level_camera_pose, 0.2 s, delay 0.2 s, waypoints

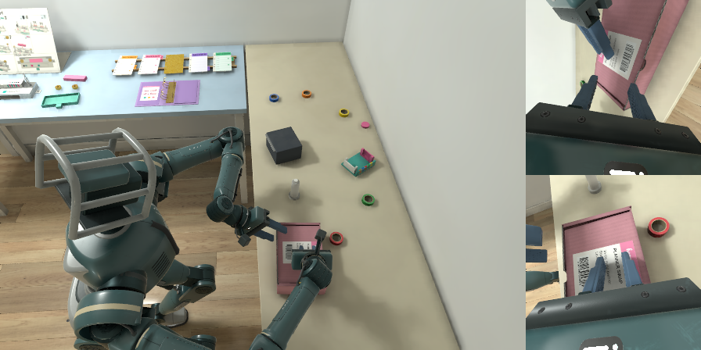R 138 1008 536, 1 71 71, 100 0 -2, 28. L 42 970 571, 78 62 -2, -62 78 1, 51. Base. Camera 1090, 0 77 64, 100 0 0
R535752384501571571600500498028 L511743393578562498438578501051 B500500500

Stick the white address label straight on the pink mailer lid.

R526752384501571570600500498028 L508737410575566499434575502090
